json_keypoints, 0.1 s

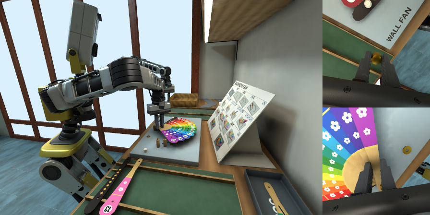R 418 -66 884, 0 0 -100, -94 -34 0, 15. L 482 198 938, 0 0 -100, -100 6 0, 20. Base. Camera 389 -778 1186, 6 96 -27, 100 -7 -4
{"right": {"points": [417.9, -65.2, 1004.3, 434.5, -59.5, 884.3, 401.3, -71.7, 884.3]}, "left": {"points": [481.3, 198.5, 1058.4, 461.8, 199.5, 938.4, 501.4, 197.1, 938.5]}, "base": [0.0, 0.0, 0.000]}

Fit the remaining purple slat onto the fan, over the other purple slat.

{"right": {"points": [418.0, -65.3, 1004.5, 441.6, -57.0, 884.5, 394.4, -74.3, 884.5]}, "left": {"points": [481.3, 198.5, 1058.5, 471.4, 198.9, 938.5, 491.8, 197.6, 938.5]}, "base": [-0.1, 0.0, 0.000]}
